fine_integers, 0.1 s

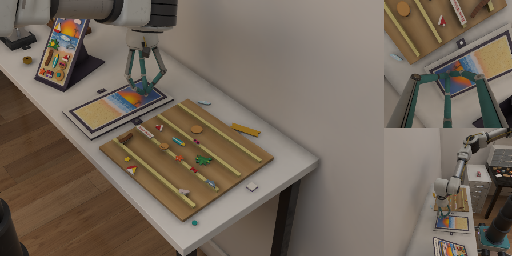R 534 140 40, 0 0 -100, -59 81 -1, 3, tips 0 -6 198, 10 5 199, -6 2 197. Base. Camera -70 -912 925, 45 62 -65, 81 -59 0
53362,13966,3951,-9703,29875,-81,268,0,-571,19772,987,512,19888,-600,220,19747,0,0,0

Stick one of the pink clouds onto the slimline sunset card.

53623,14022,3143,-9815,29739,-279,0,0,-161,19626,44,2,19538,85,-27,19488,-2,0,-1
